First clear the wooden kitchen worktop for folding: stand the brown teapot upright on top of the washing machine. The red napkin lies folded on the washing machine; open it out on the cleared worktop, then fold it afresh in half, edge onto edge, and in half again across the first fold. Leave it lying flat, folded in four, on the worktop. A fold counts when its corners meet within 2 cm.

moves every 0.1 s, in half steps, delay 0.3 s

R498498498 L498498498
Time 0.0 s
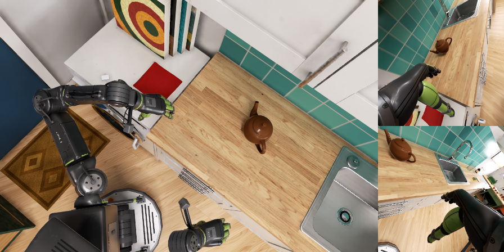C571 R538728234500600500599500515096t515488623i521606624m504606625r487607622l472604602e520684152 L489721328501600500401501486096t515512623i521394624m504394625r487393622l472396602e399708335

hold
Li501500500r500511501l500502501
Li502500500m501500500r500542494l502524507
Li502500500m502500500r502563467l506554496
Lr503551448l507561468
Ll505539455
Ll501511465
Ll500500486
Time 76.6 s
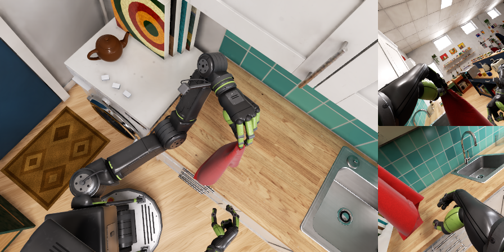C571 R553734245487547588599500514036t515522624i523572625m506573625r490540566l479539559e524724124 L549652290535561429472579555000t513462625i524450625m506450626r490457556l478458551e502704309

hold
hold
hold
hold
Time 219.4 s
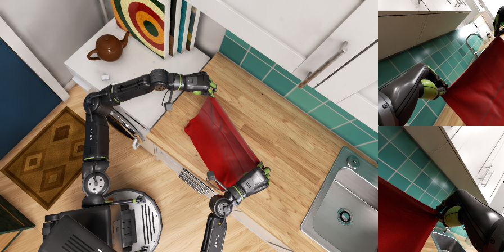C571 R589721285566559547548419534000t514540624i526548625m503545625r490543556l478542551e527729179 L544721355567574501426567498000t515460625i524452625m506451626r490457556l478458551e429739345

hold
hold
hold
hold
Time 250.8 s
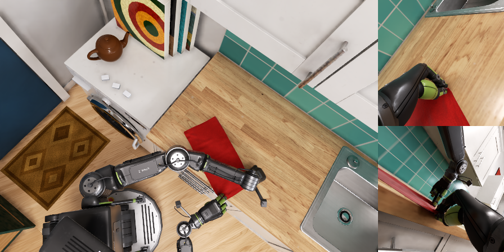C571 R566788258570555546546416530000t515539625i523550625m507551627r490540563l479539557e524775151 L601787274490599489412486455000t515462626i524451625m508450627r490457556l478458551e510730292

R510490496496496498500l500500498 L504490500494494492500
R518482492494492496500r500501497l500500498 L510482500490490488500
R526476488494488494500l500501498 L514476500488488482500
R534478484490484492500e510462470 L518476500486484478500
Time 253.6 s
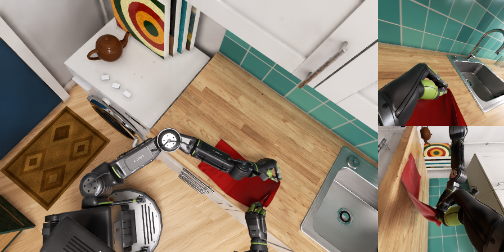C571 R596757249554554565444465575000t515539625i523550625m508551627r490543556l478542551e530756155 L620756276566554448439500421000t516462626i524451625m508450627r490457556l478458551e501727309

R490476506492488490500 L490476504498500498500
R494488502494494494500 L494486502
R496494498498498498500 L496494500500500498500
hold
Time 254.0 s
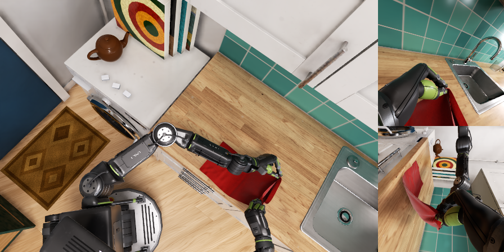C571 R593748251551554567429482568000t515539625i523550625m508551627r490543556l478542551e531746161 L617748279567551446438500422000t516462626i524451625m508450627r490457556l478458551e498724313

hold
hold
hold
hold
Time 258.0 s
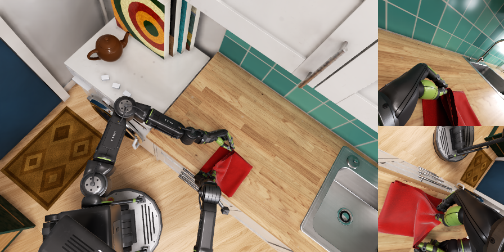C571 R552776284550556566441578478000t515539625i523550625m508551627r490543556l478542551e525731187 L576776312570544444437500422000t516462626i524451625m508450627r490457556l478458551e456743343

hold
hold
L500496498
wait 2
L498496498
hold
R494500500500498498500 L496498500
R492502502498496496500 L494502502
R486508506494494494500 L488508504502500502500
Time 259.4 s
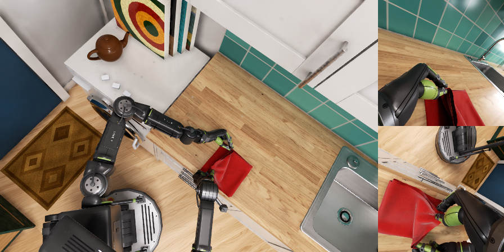C571 R550778285549556566444579474000t515539625i523550625m508551627r490543556l478542551e524731189 L575777314570546444437500422000t516462626i524451625m508450627r490457556l478458551e455743344

R488514506492492494500 L490514504506500508500
R490512504492494494500 L492510504506500508500
R492508502494496494500 L494506502e502492502
R492504500e496510510 L494504500502500502500
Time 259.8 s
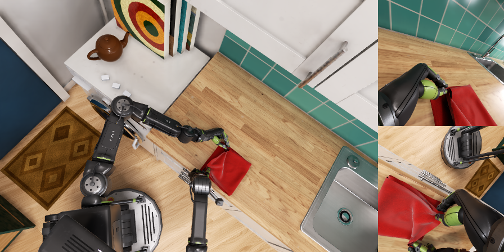C571 R547782288549558566452580465000t515539625i523550625m508551627r490543556l478542551e522731193 L572782316567551446437500422000t516462626i524451625m508450627r490457556l478458551e453743344

R496502498500498500500e500516506
hold
L500496498
hold
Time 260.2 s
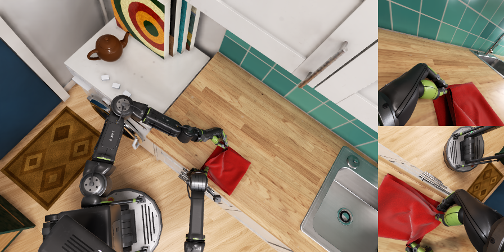C571 R545784289549559565455580460000t515539625i523550625m508551627r490543556l478542551e521731196 L571784317565554447437500422000t516462626i524451625m508450627r490457556l478458551e453742344

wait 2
R498496498t501515495i499495498m498491495r500500501l500500501 Lt501483494i498506498m498508496
R498494498t501506497i500502500m499499497r500498503l501499503 Lt500493496i500497500m498500497r500502503l501501503
R500492500t500496499i500510500m499509498r500498505l501498507 Lt500503498i500489500m499490498r500501505l501502507
R500492500t500492499i500512500m499511498r500498508l500499505 L498496498t500507499i500487500m499487499r500502506l500502505
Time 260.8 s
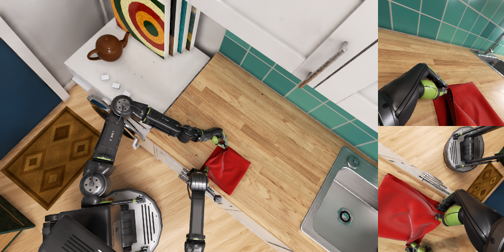C571 R546784289548559565455580461000t515539625i523550625m508551627r490543556l478542551e521733196 L571784317565554447437500422000t516462626i524451625m508450627r490457556l478458551e453742344

R500492500t500490500i500511500m499511499l500499503 Lt500509500i499488499m500488500
R500492498t500494500i500505500m500505500r500500504l500500502 L498496498i500493500m500495501r500500502l500500502
R498492494r500500502 L496494500t500502500r500500502
R492494488l500500502 L492494502r500500502
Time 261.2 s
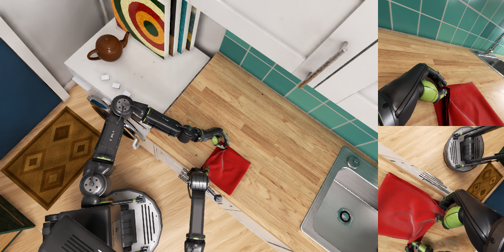C571 R546783289548559565455580460010t515534624i523560625m507560625r490540563l478540557e521732197 L571784317566554447437500422010t515466624i524441625m506440625r490459562l478460557e453741344

R488494482 L486492504r500500502l500500501
R484496478 L484492508r500500502
R482496478 L484492508i500501500
R484496476 L482492508l501501501
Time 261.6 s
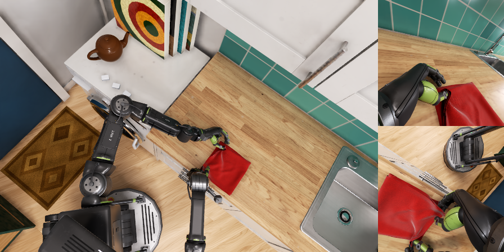C571 R545782288548559565455580460017t515531624i523563625m507563625r490540566l478540559e521731196 L570783318566554447437500422018t515470624i524437625m506437626r490459564l478460558e452741344

R484490472 L480486510502500504500
R482482468 L480478512506500508500
R482472464 L478468514510500510500
R482466460 L476464512510500514500
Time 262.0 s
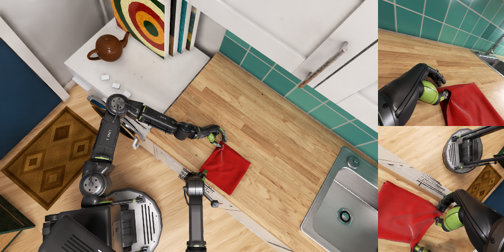C571 R542781283548559565455580461018t515530624i523563625m507563625r490540566l478540559e523730191 L567782320565555448437500422017t515469624i524438625m506437626r490460566l479461559e448741345

R484468464 L478468510510500514500
R488476472 L482474508508500510500
R494486484 L490484504
hold
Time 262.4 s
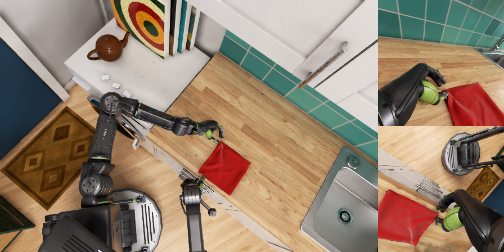C571 R538776275548558565456581461018t515530624i523563625m507563625r490540566l478540559e526726183 L562776324560564452438500422017t515469624i524438625m506437626r490460566l479461560e444739345

hold
hold
hold
L500496492504502510500
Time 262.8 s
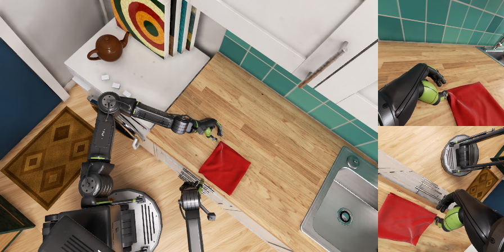C571 R537773273548559565456580461018t515530624i523563625m507563625r490540566l478540559e526724180 L560774325558567454438500422017t515469624i524438625m506437626r490460566l479461560e442738346

L504496486508504520500
L508496482510506526500e536474494
L510498480510506530500e546466490
L510496480512506532500
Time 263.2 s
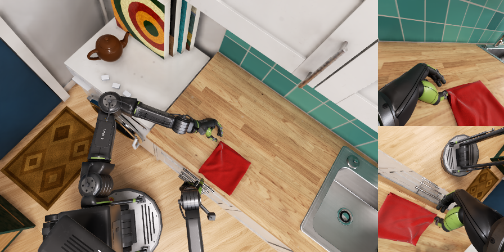C571 R537773273548559565456580460018t515530624i523563625m507563625r490540566l478540559e526724180 L560774324554570454437499422017t515469624i524438625m506437626r490460566l479461560e443737345

L508496478512508534500
L508496478512508534500
L508496478512506532500
L508498478512506532500
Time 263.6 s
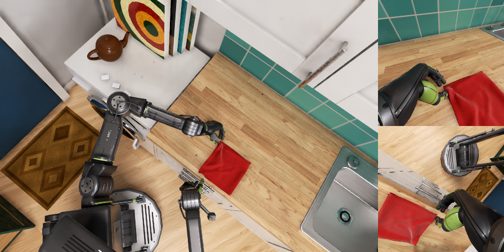C571 R537773273548559565456580461018t515530624i523563625m507563625r490540566l478540559e526724180 L562775321534585459435490425017t515469624i524438625m506437626r490460566l479461560e453731343

L510498478512508532500
L510500478512508532500
L508500478512506532500
L506506484510504524500e548482466
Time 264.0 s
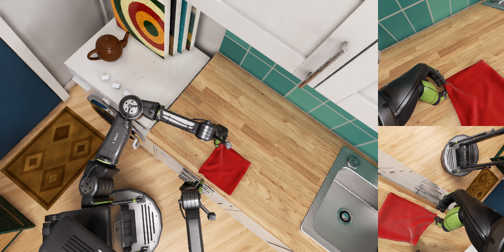C571 R537773273548559565456580461018t515530624i523563625m507563625r490540566l478540559e526724180 L563775317510594466434481427017t515469624i524438625m506437626r490460566l479461560e466724338

L504512492506504514500
L502516500
L502520504
L502518504
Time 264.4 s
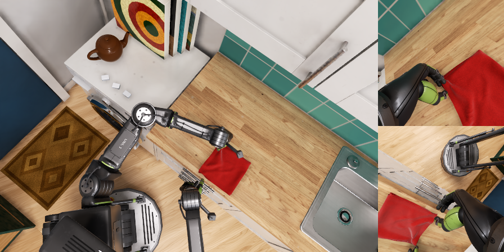C571 R537773273548559565456580461018t515530624i523563625m507563625r490540566l478540559e526724180 L564777313489596474436473428017t515469624i524438625m506437626r490460566l479461560e478720330

L502514504
L502514506502500500500
L502514506
L502512502
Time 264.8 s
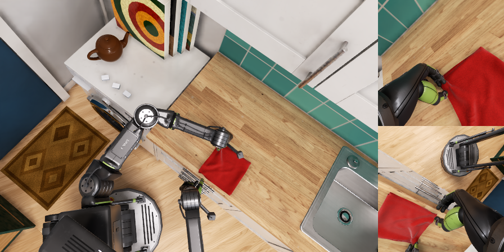C571 R537773273548559565456580460018t515530624i523563625m507563625r490540566l478540559e526724180 L565781315487596474436472429017t515469624i524438625m506437626r490460566l479461560e480721329

L502508502
L500502500
hold
hold
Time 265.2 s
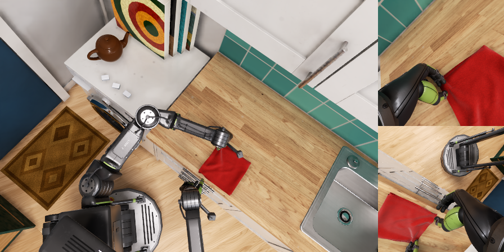C571 R537773273548559565456580461018t515530624i523563625m507563625r490540566l478540559e526724180 L566785316487596475436473428017t515469624i524438625m506437626r490460566l479461560e481723329

L498498498
hold
L500500500
hold
R496496494 L498492500
R492492490 L498482498
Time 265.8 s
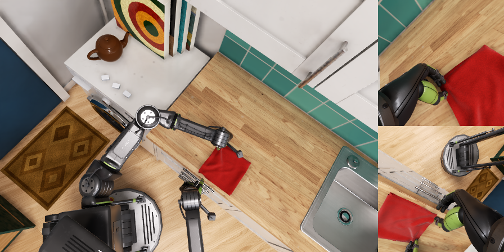C571 R537773273548559565456580461018t515530624i523563625m507563625r490540566l478540559e526724180 L566785316487596475436473428017t515469624i524438625m506437626r490460566l479461560e481723329

R488488484 L496464498
R484486478 L494450502500500498500
R490480470500502502500 L484446520500502490500
R498478466502504504500 L472446540498504482500e442490532
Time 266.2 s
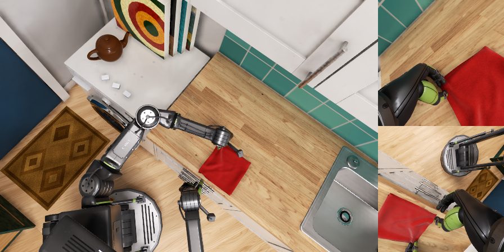C571 R536773272548559565456580461018t515530624i523563625m507563625r490540566l478540559e526724179 L566783317487596475436473428017t515469624i524438625m506437626r490460566l479461560e481723329

R502476464504504504500 L462446556498508476500
R504474462504504506500 L456446564500508472500
R508474462504504506500 L455446568500508470500
R508474460504506506500 L455446568498510470500
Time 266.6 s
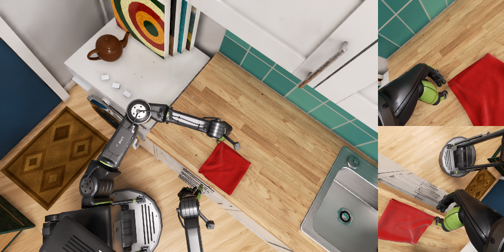C571 R535769265548559565453580462018t515530624i523563625m507563625r490540566l478540559e527722174 L563772323496597474432479430017t515469624i524438625m506437626r490460566l479461560e474720333

R508474460504506506500 L457446568498510470500
R508474462504504506500 L457448566500508470500
R506478466504504504500 L462456556500506474500
R506482472502504502500 L470466542498506480500
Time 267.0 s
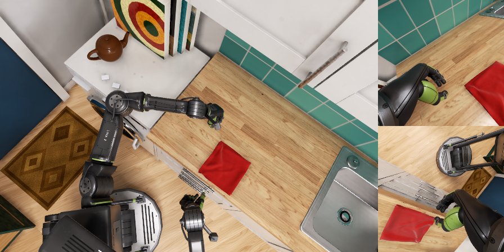C571 R537763257548559565449579467018t515530624i523563625m507563625r490540566l478540559e528721164 L554760339516595473424495435017t515469624i524438625m506437626r490460566l479461560e454726342

R504490484 L484480522
L494492506
L500498498500500500500
hold
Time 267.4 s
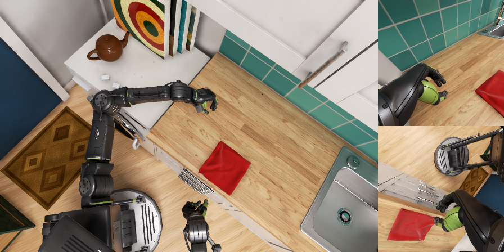C571 R539759251549559565446578470018t515530624i523563625m507563625r490540566l478540559e528720157 L547752351531590471421508439017t515469624i524438625m506437626r490460566l479461560e440733345

hold
hold
hold
hold
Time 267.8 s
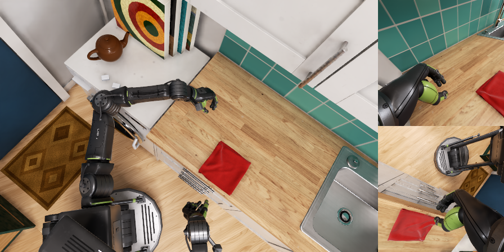C571 R539759251548559565446578470018t515530624i523563625m507563625r490540566l478540559e528720156 L548752351531590471421508439017t515469624i524438625m506437626r490460566l479461560e439733345

hold
hold
hold
hold
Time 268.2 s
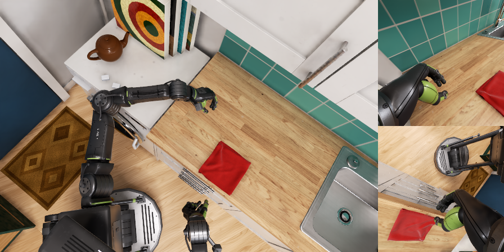C571 R539759251549559565446578470018t515530624i523563625m507563625r490540566l478540559e528720156 L547752351531590471421508439017t515469624i524438625m506437626r490460566l479461560e439733345

hold
hold
hold
hold
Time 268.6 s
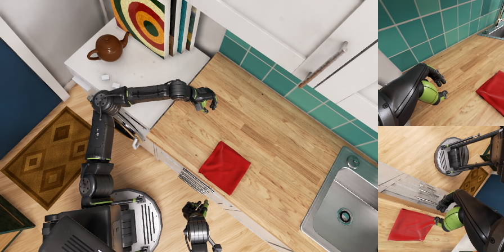C571 R539759251549559565446578470018t515530624i523563625m507563625r490540566l478540559e528720156 L547752351531590471421508439017t515469624i524438625m506437626r490460566l479461560e439733345

done
